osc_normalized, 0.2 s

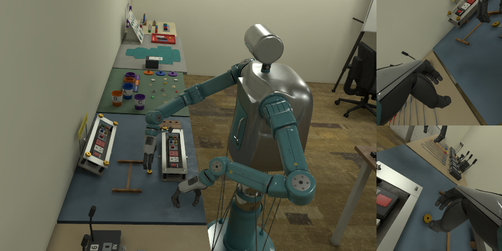R 529 26 60, -1 0 -100, 26 97 0, 42, tips 15 19 125, 24 75 125, 6 75 126. L 381 359 122, 0 0 -100, -100 0 0, 46, tips 15 -16 124, 21 -77 126, 4 -78 125. Base. Camera 526 1341 1023, -11 -87 -49, -99 7 9

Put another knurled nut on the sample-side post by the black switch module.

[-0.002, 0.000, -0.005, 0.000, 0.000, 0.000, 0.12, 0.000, 0.000, 0.000, 0.000, 0.000, 0.000, 0.000, 0.000, 0.000, 0.000, 0.000, 0.000, 0.000, 0.000, 0.000, 0.03, 0.000, 0.000, 0.000, 0.000, 0.000, 0.000, 0.000, 0.000, 0.000, 0.000, 0.000, 0.000]
